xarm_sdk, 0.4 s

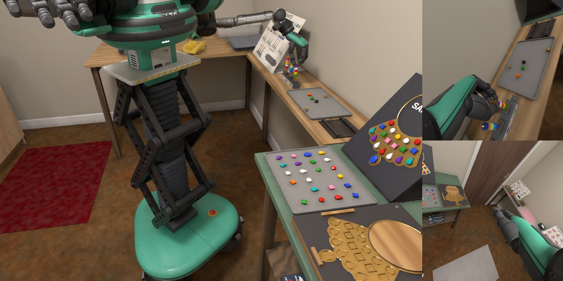R 342 -378 1263, 0 0 -100, 100 0 0, 30, tips 55 104 74, 27 143 97, 5 153 102, -18 145 97, -40 123 85. L 154 649 918, 0 0 -100, -95 -30 -1, 5, tips 16 -36 124, 22 -58 126, 4 -55 126, -12 -50 121, -28 -52 110. Base. Camera 799 -507 1334, -62 57 -55, 70 72 -4
right.set_servo_cartesian([341.7, -377.6, 1263.1, -179.9, -0.2, 90.0])
right.set_gripper_position(261)
right.move_thumb(55.2, 103.7, 74.4)
right.move_index(26.6, 143.1, 97.2)
right.move_middle(4.5, 153.3, 102.2)
right.move_ring(-17.6, 144.7, 97.3)
right.move_little(-39.8, 122.6, 85.4)
left.set_servo_cartesian([154.5, 649.0, 917.7, -179.7, 0.2, -72.3])
left.set_gripper_position(45)
left.move_thumb(15.6, -36.3, 123.9)
left.move_index(21.9, -57.6, 125.5)
left.move_middle(4.1, -55.2, 125.7)
left.move_ring(-12.5, -50.0, 121.2)
left.move_little(-27.9, -51.6, 109.6)
base.move(0.0, 0.0, 0.0)

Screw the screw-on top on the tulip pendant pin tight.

right.set_servo_cartesian([341.8, -377.4, 1263.1, -179.9, -0.2, 90.0])
right.set_gripper_position(260)
right.move_thumb(55.2, 103.6, 74.4)
right.move_index(26.7, 143.2, 97.1)
right.move_middle(4.5, 153.4, 101.3)
right.move_ring(-17.8, 144.4, 97.8)
right.move_little(-39.9, 122.6, 85.3)
left.set_servo_cartesian([154.6, 650.9, 917.4, -179.6, 0.0, -89.5])
left.set_gripper_position(0)
left.move_thumb(16.5, -49.3, 119.9)
left.move_index(20.9, -48.6, 122.5)
left.move_middle(4.5, -50.4, 123.7)
left.move_ring(-12.5, -50.3, 121.2)
